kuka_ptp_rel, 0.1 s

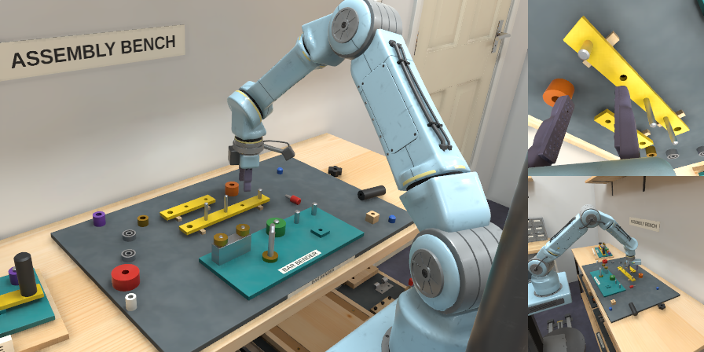R joints 23 45 21 92 -34 54 -68, 611 -91 77, -1 0 -100, -87 49 1, 44. Torso joints 497. Base. Camera -161 614 622, 64 -63 -44, -68 -73 5

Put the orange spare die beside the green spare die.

PTP_REL {A1 -0.12, A2 2.49, A3 0.51, A4 -5.18, A5 -1.57, A6 3.55, A7 -5.69}
